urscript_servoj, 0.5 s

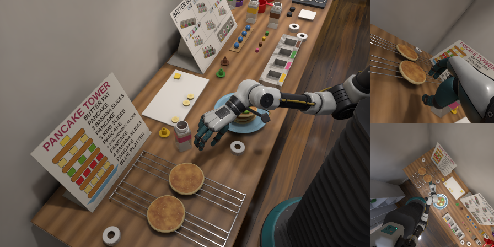R joints 7 9 104 38 -51 -29, 545 -186 957, 43 22 -88, 79 39 48, 48, tips 15 16 125, 23 78 125, 6 78 125, -10 40 66, -22 39 60. Torso joints 455. Base. Camera 658 367 1760, -5 -63 -77, -99 13 -4
servoj([0.1211, 0.1560, 1.8167, 0.6664, -0.8847, -0.5142])
rq_move(128)
set_thumb([0.015, 0.016, 0.125])
set_index([0.023, 0.078, 0.125])
set_middle([0.006, 0.078, 0.125])
set_ring([-0.010, 0.040, 0.066])
set_little([-0.022, 0.039, 0.060])
set_torso([0.455])
set_base([0.000, 0.000, 0.0000])

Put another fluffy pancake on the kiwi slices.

servoj([0.2850, 0.1664, 1.5117, 1.0873, -0.8830, -0.9543])
rq_move(127)
set_thumb([0.015, 0.015, 0.125])
set_index([0.024, 0.079, 0.126])
set_ring([-0.010, 0.041, 0.066])
set_little([-0.021, 0.039, 0.059])
set_base([0.000, 0.000, -0.0001])
